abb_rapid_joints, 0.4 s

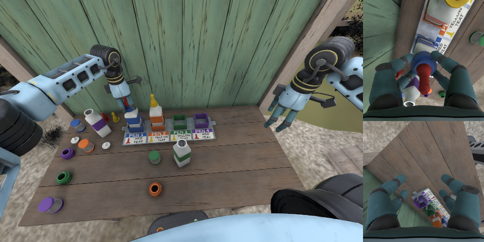R joints -33 78 48 123 -90 107 68, 345 -410 240, 0 1 -100, -73 68 0, 67, tips 19 -42 131, 19 42 131, -19 42 131, -19 -42 131. L joints 89 15 -91 53 -90 88 -131, 601 113 172, 0 0 -100, -98 -19 0, 31, tips 24 21 130, 19 -26 131, -19 -21 130, -19 24 131. Torso joints 702. Base. Camera 127 -18 615, 60 -15 -79, -24 -97 0
T_ROB_R: MoveAbsJ [-32.7,78.1,47.9,123.1,-90.4,107.3,68.5], vmax, fine, tool0;
T_ROB_R: g_MoveTo 67.4;
T_ROB_R: Set_thumb [18.6,-41.8,131.0];
T_ROB_R: Set_index [18.6,41.8,131.1];
T_ROB_R: Set_middle [-18.6,41.8,131.1];
T_ROB_R: Set_ring [-18.6,-41.9,131.0];
T_ROB_L: MoveAbsJ [88.9,14.8,-91.3,52.8,-89.8,88.1,-131.1], vmax, fine, tool0;
T_ROB_L: g_MoveTo 30.5;
T_ROB_L: Set_thumb [24.1,21.0,130.3];
T_ROB_L: Set_index [18.6,-25.8,130.9];
T_ROB_L: Set_middle [-18.6,-21.1,130.3];
T_ROB_L: Set_ring [-18.6,24.1,130.9];
Set_torso [701.7];
Set_base [0.0,0.0,0.0];

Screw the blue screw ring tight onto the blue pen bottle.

T_ROB_R: MoveAbsJ [-32.7,78.1,48.0,123.2,-90.4,107.3,68.5], vmax, fine, tool0;
T_ROB_R: g_MoveTo 68.1;
T_ROB_R: Set_thumb [18.6,-42.5,131.1];
T_ROB_R: Set_index [18.6,42.2,131.1];
T_ROB_R: Set_middle [-18.6,42.2,131.1];
T_ROB_R: Set_ring [-18.6,-42.2,131.0];
T_ROB_L: MoveAbsJ [91.8,14.8,-90.2,53.1,-88.7,91.2,-132.8], vmax, fine, tool0;
T_ROB_L: g_MoveTo 54.2;
T_ROB_L: Set_thumb [19.4,35.4,130.4];
T_ROB_L: Set_index [18.6,-34.1,130.8];
T_ROB_L: Set_middle [-18.6,-35.9,130.6];
T_ROB_L: Set_ring [-18.6,36.4,130.9];
